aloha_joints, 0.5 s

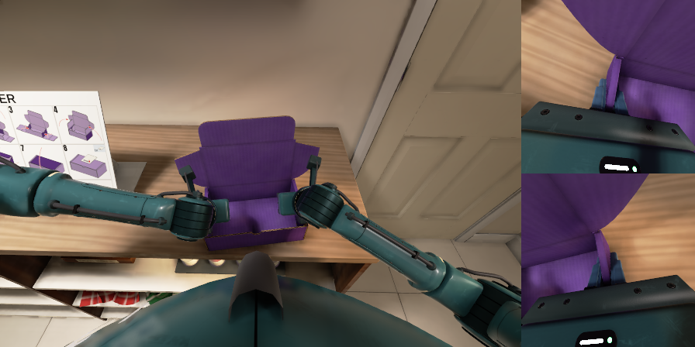R joints 25 27 -53 115 6 -82 53, 466 -94 29, 63 6 -77, 9 -100 -1, 10. L joints 74 35 -111 119 25 -80 107, 441 125 26, 61 8 -79, 11 -99 -1, 9. Torso joints 458. Base. Head -1 48. Camera 106 -1 525, 67 -1 -74, -1 -100 0
[1.294, 0.607, -1.934, 2.074, 0.437, -1.400, 1.863, 0.08, 0.436, 0.471, -0.922, 2.007, 0.105, -1.430, 0.927, 0.09, 0.458, 0.000, 0.000, 0.000, -0.014, 0.833]

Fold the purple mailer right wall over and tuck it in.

[1.289, 0.600, -1.945, 2.072, 0.396, -1.417, 1.876, 0.00, 0.413, 0.472, -0.940, 1.964, 0.067, -1.376, 0.941, 0.08, 0.457, 0.000, 0.000, 0.000, -0.016, 0.833]
